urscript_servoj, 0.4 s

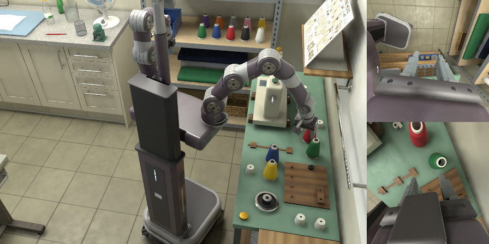R joints 66 31 13 101 25 27 -89, 275 -574 160, 24 -8 -97, 2 -100 9, 56. L joints 15 -15 5 133 0 49 -92, 298 250 327, 14 3 -99, 97 22 14, 44. Torso joints 730. Base. Camera -1084 -850 1418, 60 44 -67, 56 -82 -4
servoj([1.1572, 0.5392, 0.2285, 1.7672, 0.4332, 0.4685, -1.5586]) # right
rq_move(104) # right
servoj([0.2592, -0.2534, 0.0944, 2.3130, 0.0068, 0.8480, -1.6118]) # left
rq_move(136) # left
set_torso([0.730])
set_base([0.000, 0.000, 0.0000])

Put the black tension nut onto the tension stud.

servoj([1.2185, 0.8582, 0.1755, 1.4844, 0.1140, 0.5810, -1.4064]) # right
servoj([0.2578, -0.2534, 0.0945, 2.3131, 0.0040, 0.8477, -1.6085]) # left
